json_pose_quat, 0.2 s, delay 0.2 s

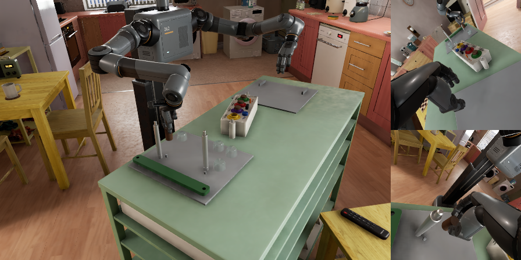R 438 -418 978, 0 -1 -100, -85 52 0, 23, tips 17 26 123, 25 67 125, 6 64 124, -13 41 61. L 595 265 1051, 0 0 -100, -17 98 0, 43, tips 16 -17 124, 26 -76 125, 6 -76 124, -13 -40 66. Base. Camera 1159 -1085 1512, -57 66 -49, 77 63 -5
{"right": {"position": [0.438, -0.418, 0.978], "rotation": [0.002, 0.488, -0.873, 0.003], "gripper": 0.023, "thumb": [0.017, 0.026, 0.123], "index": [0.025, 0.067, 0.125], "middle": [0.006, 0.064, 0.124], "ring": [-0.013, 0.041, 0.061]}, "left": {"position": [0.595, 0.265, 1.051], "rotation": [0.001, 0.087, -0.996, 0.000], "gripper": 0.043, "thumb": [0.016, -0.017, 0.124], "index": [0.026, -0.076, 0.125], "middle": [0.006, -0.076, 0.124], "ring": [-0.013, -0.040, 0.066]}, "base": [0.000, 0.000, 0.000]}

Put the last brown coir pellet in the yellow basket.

{"right": {"position": [0.467, -0.349, 1.030], "rotation": [0.005, 0.397, -0.918, 0.002], "gripper": 0.007, "thumb": [0.018, 0.036, 0.122], "index": [0.025, 0.062, 0.124], "middle": [0.006, 0.058, 0.123], "ring": [-0.013, 0.042, 0.058]}, "left": {"position": [0.595, 0.265, 1.050], "rotation": [0.001, 0.088, -0.996, 0.001], "index": [0.027, -0.076, 0.125]}, "base": [0.000, 0.000, 0.001]}
